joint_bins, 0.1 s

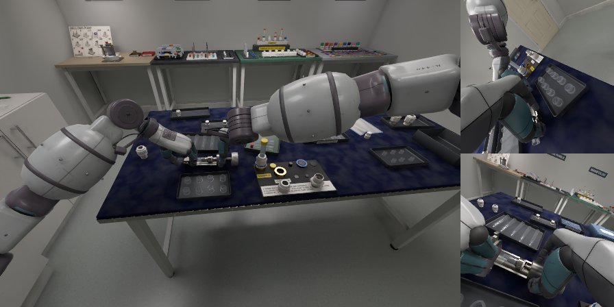R joints 137 30 -118 107 52 -51 100, 786 21 37, 0 21 -98, 100 0 0, 25, tips 21 25 153, 22 85 155, 9 56 78. L joints 80 42 -37 103 84 -78 -56, 742 154 51, 26 -5 -97, 5 100 -4, 18, tips 21 -31 153, 23 -85 154, 9 -55 93. Torso joints 306. Base. Head -1 40. Camera 255 -2 505, 76 -2 -65, -2 -100 0

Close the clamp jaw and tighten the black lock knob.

128 128 128 128 128 128 128 21 128 128 128 128 128 128 128 128 128 128 128 128 127 127 129 128 38 128 128 128 128 128 128 128 128 128 128 128 128 128 128 128
